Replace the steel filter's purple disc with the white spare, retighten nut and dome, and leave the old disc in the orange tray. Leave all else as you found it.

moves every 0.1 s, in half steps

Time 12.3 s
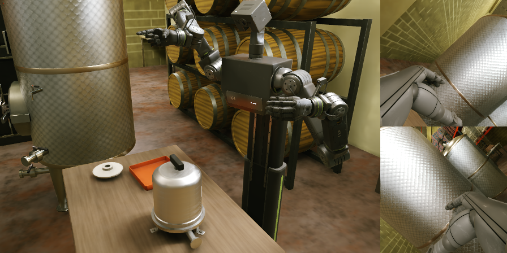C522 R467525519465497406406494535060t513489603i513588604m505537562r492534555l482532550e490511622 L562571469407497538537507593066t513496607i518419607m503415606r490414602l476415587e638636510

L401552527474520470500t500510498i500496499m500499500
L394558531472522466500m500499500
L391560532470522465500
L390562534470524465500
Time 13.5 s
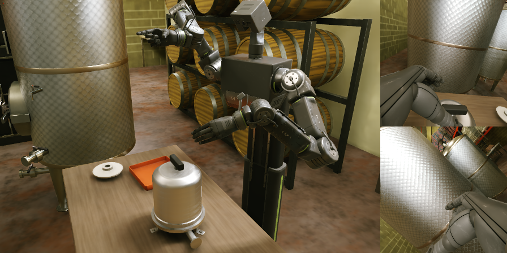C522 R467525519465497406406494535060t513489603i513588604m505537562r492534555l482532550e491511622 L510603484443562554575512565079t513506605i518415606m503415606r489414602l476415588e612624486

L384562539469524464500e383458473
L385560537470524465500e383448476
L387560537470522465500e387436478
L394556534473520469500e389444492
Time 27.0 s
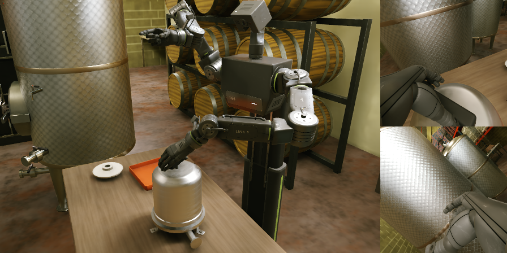C522 R467525520466497406406494535043t513501605i512578606m505537562r492534556l482533550e491511622 L483631488479588542589500545080t511514600i518415605m503415605r489414602l477415587e589594473

L434498525
L429498505e428496523
L435498485e439492521
L449498475
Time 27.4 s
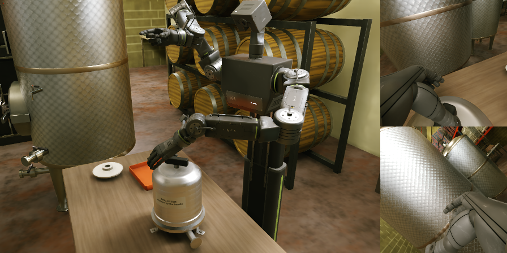C522 R467525520465497406406494535043t513501605i512578606m505537562r492534556l482533550e491511622 L473631488479588542589499545080t515515600i518415605m503415605r489414602l477415587e579594476

L469500474
Lt498497502
Lt498496503
Lt498496502
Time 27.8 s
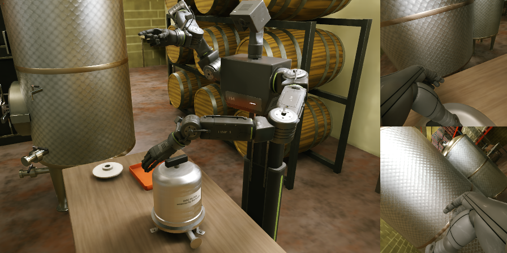C522 R467525520465497406406494535043t513501605i512578606m505537562r492534556l482533550e491511622 L470631485479588542589499545080t514509603i518415605m503415605r489414602l477415587e576593478

hold
Lt499498501
hold
hold
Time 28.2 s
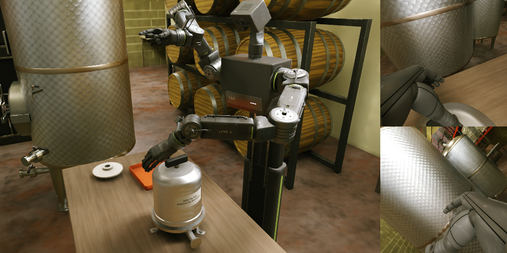C522 R467525520465497406406494535043t513501605i512578606m505537562r492534556l482533550e491511622 L470631485479588542589500545079t513507604i518415605m503415605r489414602l477415587e576593478

L501498488
L500498468
L502496458
L505498460
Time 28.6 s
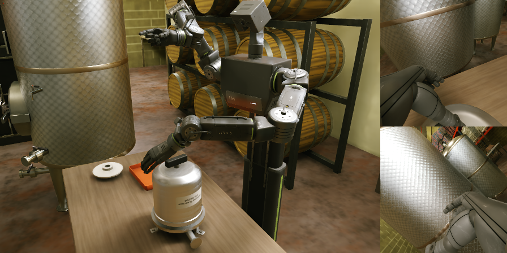C522 R467525520465497406406494535043t513501605i512578606m505537562r492534556l482533550e491511622 L469631481479588542589500546080t516508604i518415605m503415605r489414602l477415587e575593478

L509500470t496499500
Lt495499500
Lt495499500
L504500498
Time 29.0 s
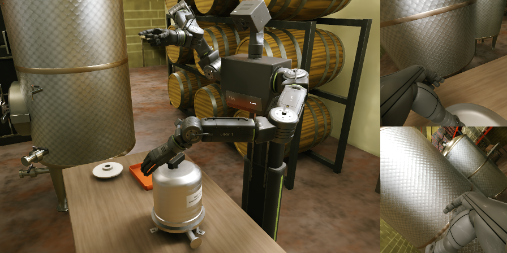C522 R467525520465497406406494535043t513501605i512578606m505537562r492534556l482533550e491511622 L470631478479588542589499546079t515507605i518415605m503415605r489414602l477415587e575593478

Lt494499500
hold
L503494499499502502500
L502476501492508502500t495500499
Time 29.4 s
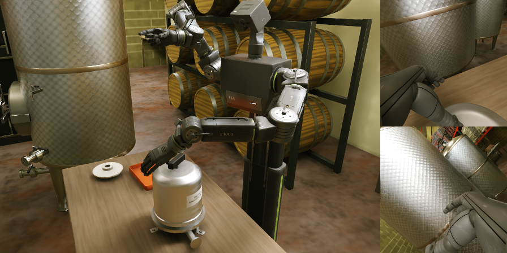C522 R467525520465497406406494535043t513501605i512578606m505537562r492534556l482533550e491511622 L470631478479589542589500545078t512505605i518415605m503415605r489414602l477415587e575593478

L501456503484514501500
L502444508477520501500t497502499
L508446513470524501500t500498499i500504500m500504500r500504500l500503502
L516460516466528501500t502493500i500510500m500510500r500509500l500507503
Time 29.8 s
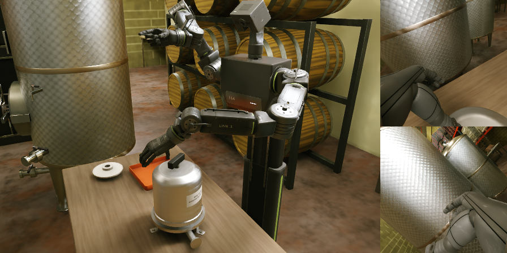C522 R467525520465497406406494535043t513501605i512578606m505537562r492534556l482533550e491511622 L470623479482593532593506535074t510504604i518417606m503417605r490416602l477416588e575589477

L522478517463530501500t503488500i500512500m500512500r500512500l500509504
L524490519463532501500t502488500i500511500m500512500r500512500l500508503e516484491
L526496518463532501500t501495500i500501500m500504500r500506500l500506502e517482490
L526498518463532501500t501485500i500507500m500504500r500506500l500507501
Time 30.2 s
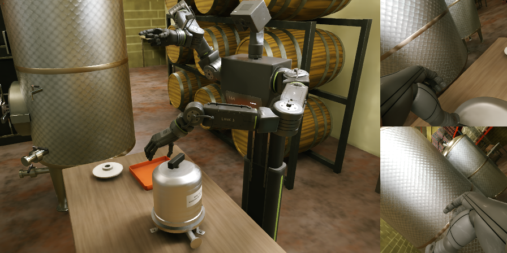C522 R467525520465497406406494535043t513501605i512578606m505537562r492534556l482533550e491511622 L474621481486598514598512517052t513492604i518427606m503428605r490428602l477426592e578586476

L528498519461530500500t500498500i500502500m500503500r500502500l500503500
L528498519461530500500t500497500i500504500m500505500r500504500l500504500
L528500519461532500500t500495500i500503500m500502500
L528498519461532500500t501478495i500512498m500505499
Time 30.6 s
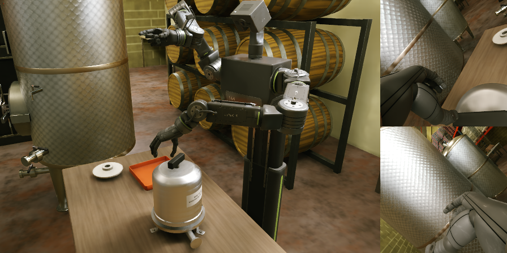C522 R467525520465497406406494535043t513501605i512578606m505537562r492534556l482533550e491511622 L478621483486599495599514497040t513485605i518432606m503432605r490432602l477431592e581584474

L528500519461532500500t500501500i500502500m500501500
L528500519464532500500
L528500519464532500500
L528500519463532501500
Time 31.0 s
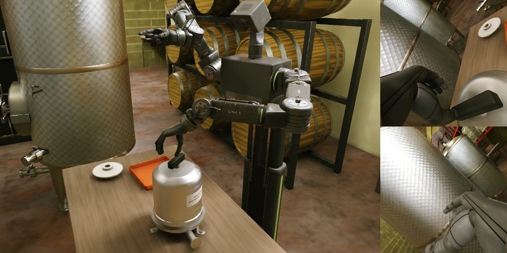C522 R467525520465497406406494535043t513501605i512578606m505537562r492534556l482533550e491511622 L482622485484596477597511477040t513487604i518434606m503433605r490433602l477431592e584583473

L528500519461532500500
L528500519461530500500
L529500518463530501500
L525502517466528501500
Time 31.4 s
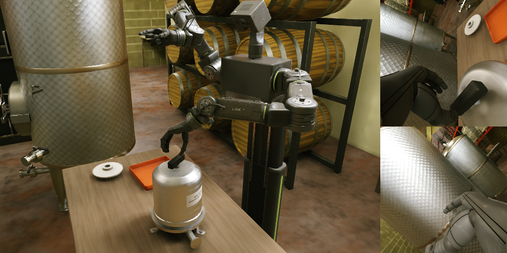C522 R467525520466497406406494535043t513501605i512578606m505537562r492534556l482533550e491511622 L486622487478589461591505459042t513488605i518434606m503433605r490433602l477431592e587582472

L523500513473522501500
L515500510481514499500
hold
hold
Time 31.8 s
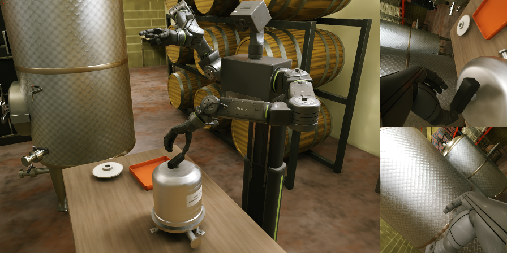C522 R467525520465497406406494535043t513501605i512578606m505537562r492534556l482533550e491511622 L488622488474585454587500452042t513488605i518434606m503433605r490433602l477431592e589581471

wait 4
L503498502
hold
L503498502
hold
hold
L501506503
L501514503
